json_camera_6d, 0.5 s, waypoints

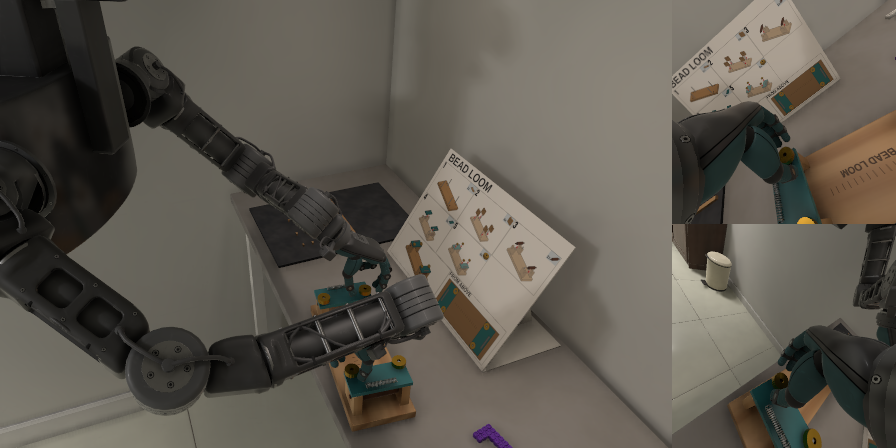R 24 249 997, -1 83 56, -75 -37 55, 39, tips 15 20 124, 24 74 125, 6 74 125, -10 40 66. L 61 131 1173, 0 83 56, -95 17 -26, 38, tips 16 -20 125, 24 -73 125, 6 -73 125, -10 -41 66. Base. Camera 866, 0 -83 -56
{"right": {"position": [0.024, 0.249, 0.997], "rotation": [-0.665, 0.412, -0.623, -0.747, -0.373, 0.550], "gripper": 0.039, "thumb": [0.015, 0.020, 0.124], "index": [0.024, 0.074, 0.125], "middle": [0.006, 0.074, 0.125], "ring": [-0.010, 0.040, 0.066]}, "left": {"position": [0.061, 0.131, 1.173], "rotation": [0.315, 0.531, -0.787, -0.949, 0.173, -0.264], "gripper": 0.038, "thumb": [0.016, -0.020, 0.125], "index": [0.024, -0.073, 0.125], "middle": [0.006, -0.073, 0.125], "ring": [-0.010, -0.041, 0.066]}, "base": [0.000, 0.000, 0.000]}

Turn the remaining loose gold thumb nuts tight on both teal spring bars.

{"right": {"position": [0.024, 0.249, 0.997], "rotation": [-0.618, 0.434, -0.656, -0.786, -0.347, 0.511], "gripper": 0.039, "thumb": [0.015, 0.020, 0.124], "index": [0.024, 0.074, 0.125], "middle": [0.006, 0.074, 0.125], "ring": [-0.010, 0.040, 0.066]}, "left": {"position": [0.060, 0.131, 1.174], "rotation": [0.373, 0.526, -0.764, -0.928, 0.208, -0.309], "gripper": 0.038, "thumb": [0.015, -0.020, 0.125], "index": [0.024, -0.073, 0.125], "middle": [0.006, -0.073, 0.125], "ring": [-0.010, -0.041, 0.066]}, "base": [0.000, 0.000, 0.000]}
